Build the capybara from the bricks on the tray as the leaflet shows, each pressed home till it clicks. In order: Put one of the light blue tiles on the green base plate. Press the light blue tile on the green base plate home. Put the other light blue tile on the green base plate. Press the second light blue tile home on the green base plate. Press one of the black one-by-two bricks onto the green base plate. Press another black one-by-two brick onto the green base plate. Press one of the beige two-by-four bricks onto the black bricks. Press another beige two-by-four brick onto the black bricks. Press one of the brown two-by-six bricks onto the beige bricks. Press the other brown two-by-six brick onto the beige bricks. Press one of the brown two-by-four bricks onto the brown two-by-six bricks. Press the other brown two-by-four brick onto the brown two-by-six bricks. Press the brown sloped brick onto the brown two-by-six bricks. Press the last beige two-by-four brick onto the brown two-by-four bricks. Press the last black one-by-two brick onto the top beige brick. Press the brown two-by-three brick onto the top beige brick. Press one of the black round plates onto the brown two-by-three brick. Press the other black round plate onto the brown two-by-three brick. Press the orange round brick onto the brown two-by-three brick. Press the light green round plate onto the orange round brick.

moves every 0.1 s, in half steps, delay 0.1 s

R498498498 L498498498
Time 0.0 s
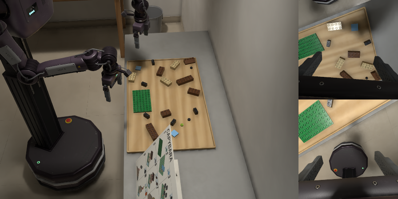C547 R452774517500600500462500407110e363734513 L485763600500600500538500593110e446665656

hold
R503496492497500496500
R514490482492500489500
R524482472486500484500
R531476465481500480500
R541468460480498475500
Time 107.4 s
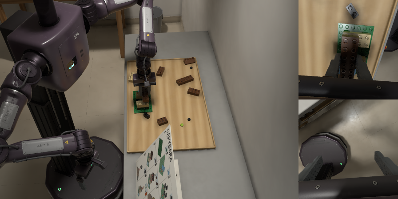C547 R430808425500600500462500407110e371709390 L488803540500600500400500492031e491697604

hold
L500508502
L500516500
L498514500
L498510502
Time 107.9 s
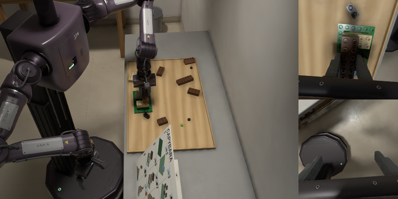C547 R430808425500600500462500407110e371709390 L488805540500600500400500492031e491698603

L498506504
L498504504
L498502502
L496500500
L498500498
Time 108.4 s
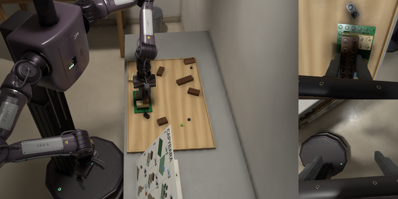C547 R430808425500600500462500407110e371709390 L488806540500600500400500492031e491699603

L500500498
L502500500
L502500504
L500500504
hold
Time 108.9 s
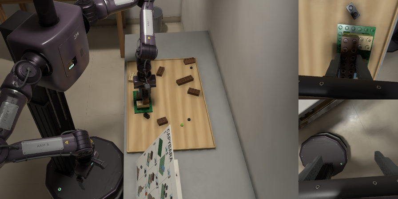C547 R430808425500600500462500407110e371709390 L488806540500600500400500492031e491699603

L496506502
L496510502
L496514502
L498518502
hold
hold
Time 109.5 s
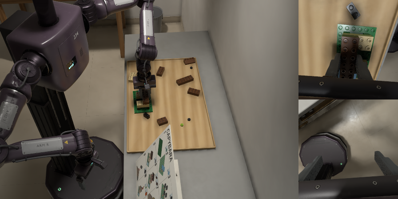C547 R430808425500600500462500407110e372710390 L488807540501600500400501492031e491700603

L496506502
L496500502
L496498502
hold
hold
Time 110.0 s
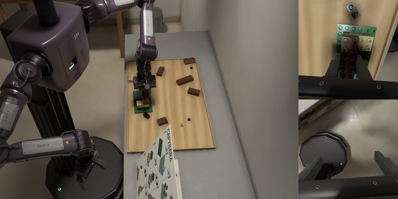C547 R430808425500600500462500407110e371710390 L488807540500600500400500492031e491700603

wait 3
L500498500
hold
L500498500
hold
hold
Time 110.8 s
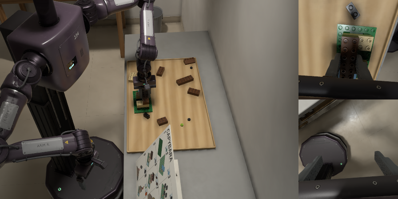C547 R430808425500600500462500407110e371709390 L488807540500600500400500492031e491700603

L498498502500500500510
L498498502500500500509
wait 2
L498496500
L500478502
L504456506500500500540
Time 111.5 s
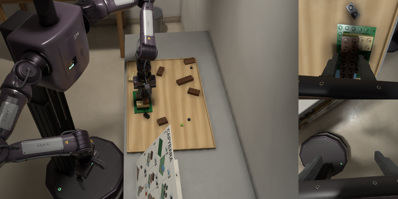C547 R430808425500600500462500407110e371709390 L488806540500600500400500492040e491699603

L525442521498496500540
L547442538500494500540
L568464553500490500540
L582492561500486500540e475492533
L587510565500486500540e485494519
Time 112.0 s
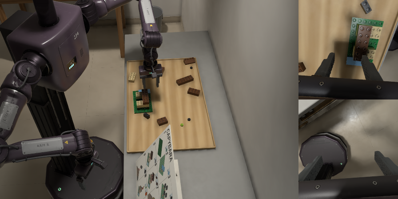C547 R430808425500600500462500407110e371710390 L501794549500600500401500485071e484694615

L586518563500486500532
L582524563500484500500
L580530563500484500500
L582532563502484498500
L580534561502484498500
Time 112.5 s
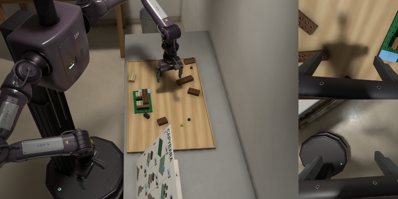C547 R430808425500600500462500407110e371709390 L525801566499600500404499471110e483695615

L574534555500484500500
L564532548500486500500
L549524538500490498500
L531516527500492498500
L514506511
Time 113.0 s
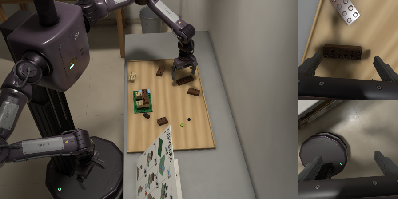C547 R430808425500600500462500407110e371709390 L543809580499600500409499459110e488700609

hold
hold
L498498500
L498500502
L496512500
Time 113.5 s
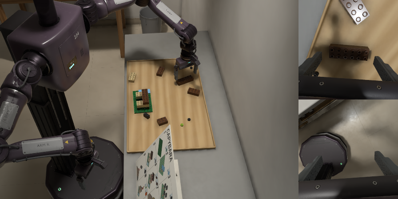C547 R430808425500600500462500407110e371709390 L544810580500600500409500458110e488700609

L494524500
L496530500
L498530500
L498522500
L498512500
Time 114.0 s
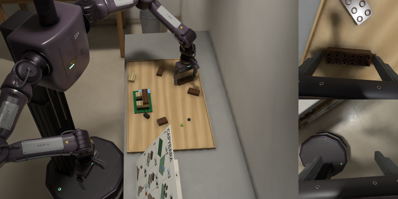C547 R430808425500600500462500407110e371709390 L544818580500600500409499458110e489703606

hold
hold
L498498500500500498460
L498498500500498498460
L498498500500498500460
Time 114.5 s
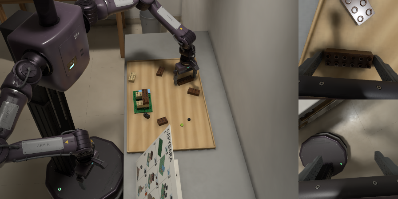C547 R430808425500600500462500407110e371709390 L544819580500600500409500458110e489704606

hold
L498498500500502500460
L498498500500502500490
L498498500500500500490
L498498500500500500490
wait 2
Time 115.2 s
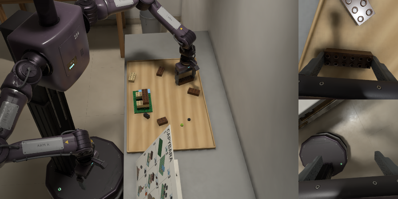C547 R430808425500600500462500407110e371709390 L544819580500600500409500458095e489704606

hold
hold
hold
L496498500
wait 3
L488484492
L473470483500498500500
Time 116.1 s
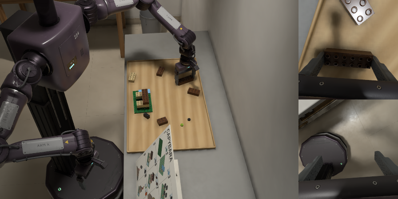C547 R430808425500600500462500407110e371709390 L543817580500600500409500458095e489703607

L453460472500492500500e489474522
L437456462500482500500e483478529
L426456455500470500500e481484529
L422460451500460500500e485492523
L422464449500456502500
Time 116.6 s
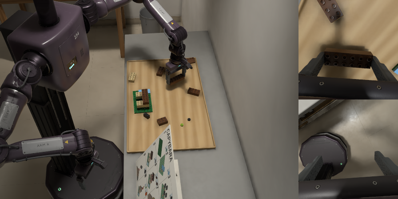C547 R430808425500600500462500407110e371709390 L526806569501600500421501439095e483698616

L420466449500454502500
L420468449500452500500
L418470449500454500500
L416474449500454502500
L418478449500454502500
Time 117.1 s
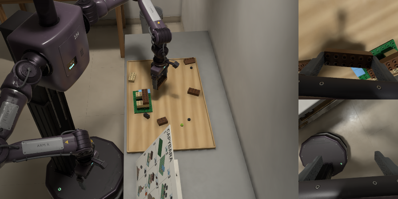C547 R430808425500600500462500407110e371710390 L503798554500600500455500411095e481698618

L418482449500454500500
L418486447500454500500e529500465
L424496453500452500500e533502461
L436506460500454500500e530508457
L455518474500466502500
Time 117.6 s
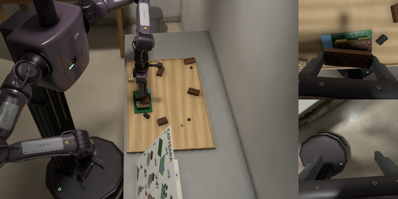C547 R430808425500600500462500407110e371710390 L482796541501600501498501400095e488699608

L475524487498478502500
L490516496498488500500
hold
hold
hold
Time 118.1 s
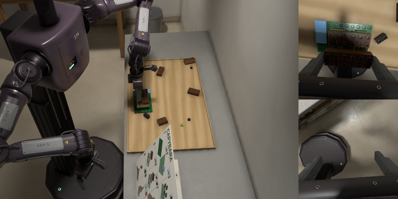C547 R430808425500600500462500407110e371710390 L479799539500600500508500400095e490701606

hold
hold
L500500502
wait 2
L498512502
L498522502
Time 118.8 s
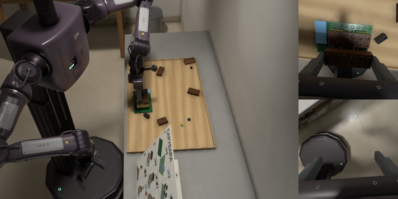C547 R430808425500600500462500407110e371710390 L480799539500600500508500400095e490702606

L498528502
L500528502
L502518502
L504508502
L500504504
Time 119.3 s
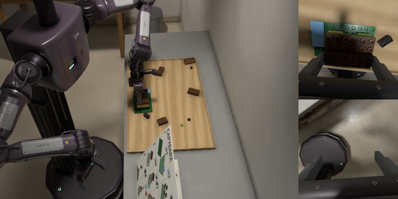C547 R430808425500600500462500407110e371710390 L480806539500600500508500400095e490704605

L498502504
hold
L500502500
L500502498
L500500496
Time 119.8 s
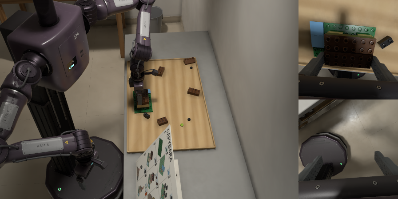C547 R430808425500600500462500407110e371710390 L480807539500600500508500400095e490705605

L500500498
L500502500
L498506502
L498512502
L498516502
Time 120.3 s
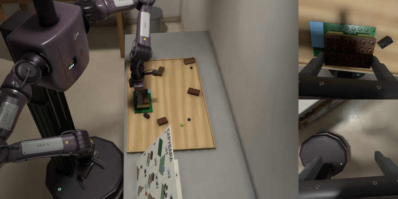C547 R430808425500600500462500407110e371710390 L480807539500600500508500400095e490705605

L498518502
L498518502
hold
L498506502
L498500502
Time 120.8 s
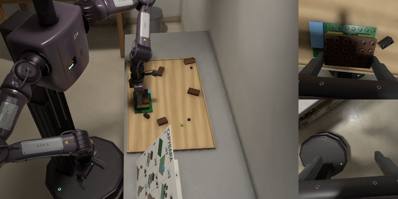C547 R430808425500600500462500407110e372710390 L480807539500600500508500400095e490705604

hold
hold
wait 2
L498498502500500500510
L498498502500500500508
hold
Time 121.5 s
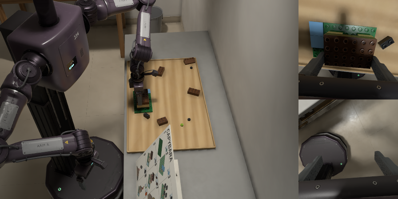C547 R430808425500600500462500407110e371710390 L480807539500600500508500400095e490705605

hold
hold
L500500500
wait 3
R498494502 L498494502
R498482502e504482500 L498482502e504480496
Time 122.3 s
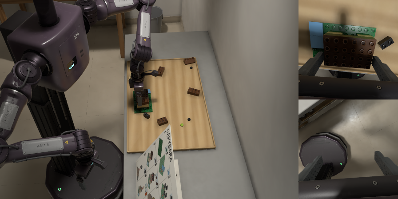C547 R430808425500600500462500407110e371709390 L480807539500600500508500400103e490705605

R498466500e504466500 L498466502e504464496
R500456500e502462500 L498456500e502460498
R498458502e502464500 L498458502e500462498
R498466502e504466500 L498466502e502464496
R498482502e506478500 L498482502e502478494
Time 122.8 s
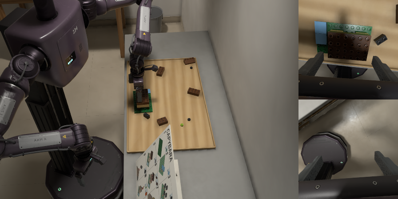C547 R430798425500600500462500407110e371699390 L480797539500600500508500400103e490694604

R500494502
hold
hold
hold
L518502505500502500460
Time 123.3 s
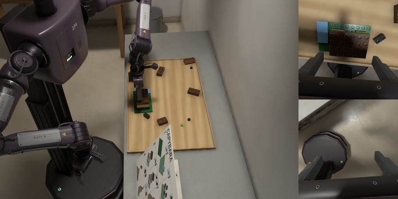C547 R430797425500600500462500407110e372698390 L480796539500600500508500400103e490694604

L542508512500506500460
L567512517500512500460
L585514523500516500460
L595516526500518500465
L599518526500518500500
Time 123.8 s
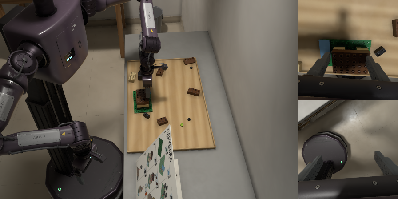C547 R430797425500600500462500407110e372698390 L497799543500600500498500400063e489693606

L599516526500518498500e509494484
L597516524500518498500e513492477
L597516524500518500500
L597518526500518500500
L597518526500518498500
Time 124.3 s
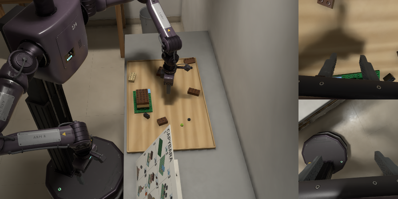C547 R430797425500600500462500407110e372698390 L525804550499600500480500402048e493692600

L597518526500518498500
L591514525500518498500
L579512521500516498500
L559508516500512498500
L540504510500508498500
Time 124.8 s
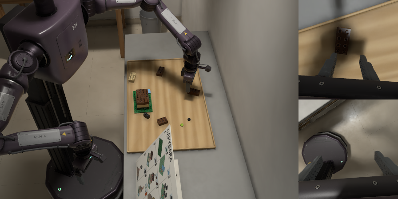C547 R430797425500600500462500407110e372698390 L550809556500600500465500407048e497697586

L520500505500504500500
L502500504500502500500
hold
hold
hold
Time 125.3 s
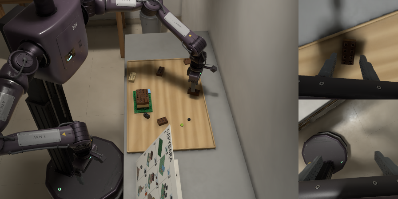C547 R430797425500600500462500407110e371698390 L554810557500600500461500408048e497698584

hold
hold
hold
L496498502
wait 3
L498512500
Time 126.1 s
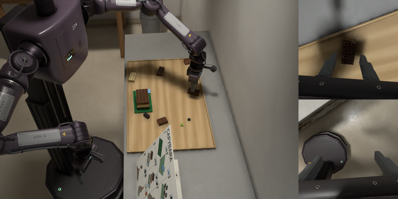C547 R430797425500600500462500407110e372698390 L554810557500600500462500408048e497698584

L498526500
L496532500
L496530500
L498522502
L498512500
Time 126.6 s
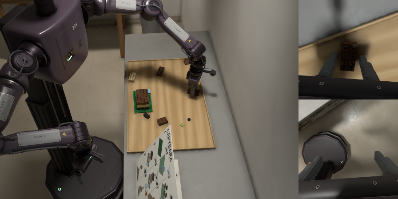C547 R430797425500600500462500407110e372698390 L554818557500600500462500408048e497703580

L498504500
hold
L496498502
L496498502500500500460
L498498502500500500460
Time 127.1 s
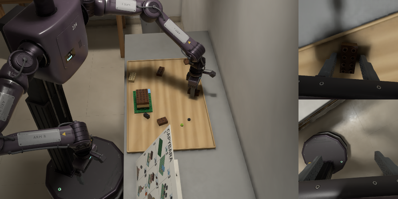C547 R430797425500600500462500407110e371698390 L554819557500600500462500408048e497704580

L498498502500500500460
hold
L496498500500500500460
L496498500500500500469
hold
hold
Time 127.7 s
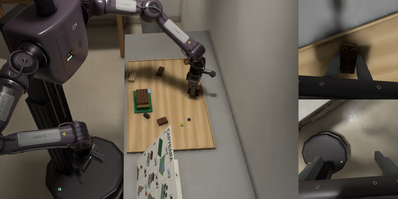C547 R430797425500600500462500407110e372698390 L554819557500600500462500408031e497704579

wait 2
L484484501
L466470497
L442460492500496500500
L420456489500492500500
L408458489500486500500e482462563
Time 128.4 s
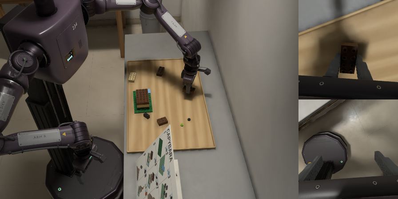C547 R430797425500600500462500407110e371698390 L542811556500600501464501407031e495696593

L401462488498482500500e480472557
L399466486498480502500
L399470486500478502500
L399472486500478502500
L399472486500480500500
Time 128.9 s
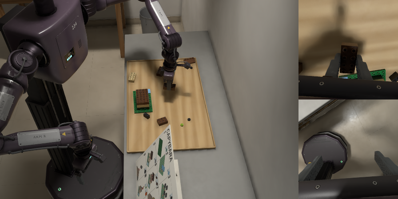C547 R430797425500600500462500407110e372698390 L515802552500600500484500401031e488691608

L397476486500480500500
L397480486500480502500
L407484487500478502500
L418490489500480500500e500502500
L438502492500484500500e504504496
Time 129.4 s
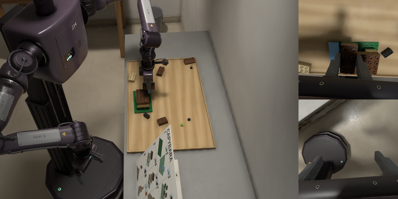C547 R430797425500600500462500407110e372698390 L488797548501600500503500400031e485692613

L462510495500490500500e504510494
L480508499500496502500e506502494
Le504500496
hold
hold
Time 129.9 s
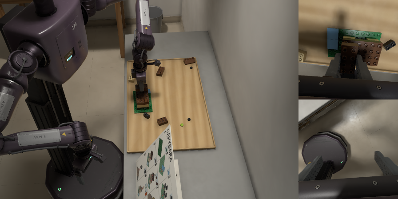C547 R430797425500600500462500407110e372698390 L483798547500600500508500400031e485693612

L498508500
L498516502
L500516502
L500510502
L498506502
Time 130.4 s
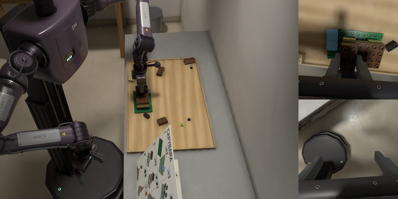C547 R430797425500600500462500407110e372698390 L484801547500600500508500400031e486694611

hold
L496500502
L496500500
hold
L500500498
hold
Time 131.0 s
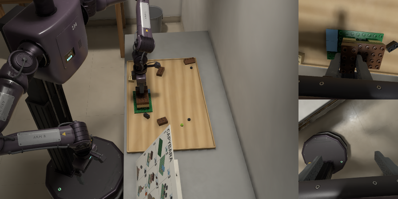C547 R430797425500600500462500407110e372698390 L483802547500600501508501400031e486694611

L502500500
L500500502
hold
L498506502
L498510502
L498514502
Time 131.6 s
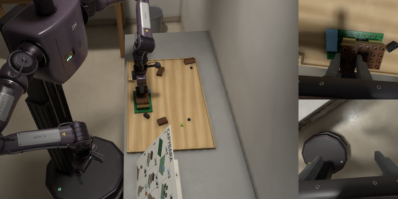C547 R430797425500600500462500407110e372698390 L484802547500600500508500400031e486694611

L498518502
L498518502
hold
L498506502
L498500502
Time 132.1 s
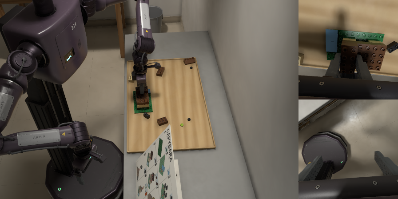C547 R430797425500600500462500407110e372698390 L484803547500600500508500400031e486695611

L498498502
hold
hold
L498498500500500500510
L498498500500500500509
hold
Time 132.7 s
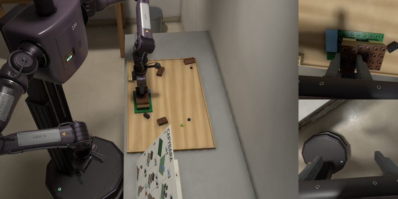C547 R430797425500600500462500407110e372698390 L483803547500600500508500400033e486695611

hold
hold
hold
L498490502
L498470502
L505452514498502500540
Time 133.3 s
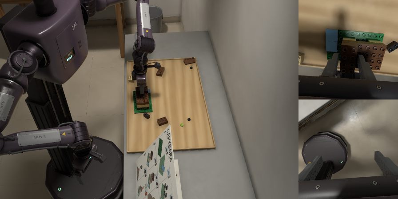C547 R430797425500600500462500407110e372698390 L483801547500600500508500400040e485694612

L513442534500506500500
L524454557500510500500
L537482577500514500500
L541508586500516500500
L541522587500518500500
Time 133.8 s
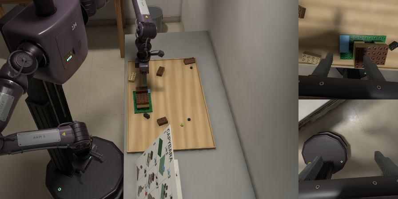C547 R430797425500600500462500407110e372698390 L490791561500600500499500400078e471689627

L541530585500518500500
L541536584500518498500
L539540583500518498500
L537542581500518500500
L535540575500518500500
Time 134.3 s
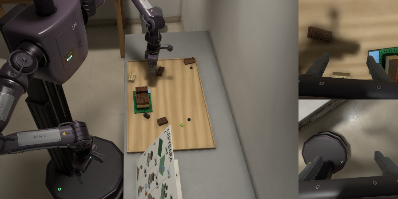C547 R430797425500600500462500407110e372698390 L502801585500600499482499402080e463689633

L530538565502518498500
L524532551502516498500e512500494
L517522537500510500500
L511512522500506500500
L502504510
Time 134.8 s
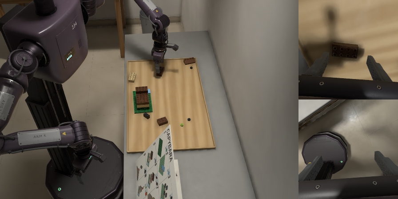C547 R430797425500600500462500407110e372698390 L510810600500600500469500405080e465690632

L498498502500500498500
hold
L498498498
hold
hold
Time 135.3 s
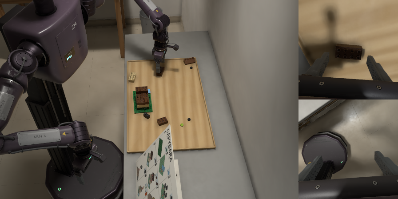C547 R430797425500600500462500407110e372698390 L510810600500600500468500405080e464690632

L498498498
L498498496
hold
hold
hold
L498512502
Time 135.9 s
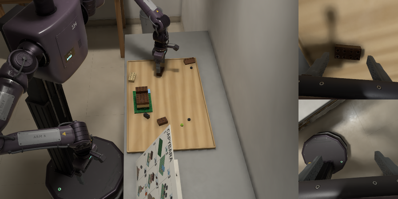C547 R430797425500600500462500407110e372698390 L510810600500600500468500405080e464690632

L498526502
L496532500
L498530500
L498522500
L498512500
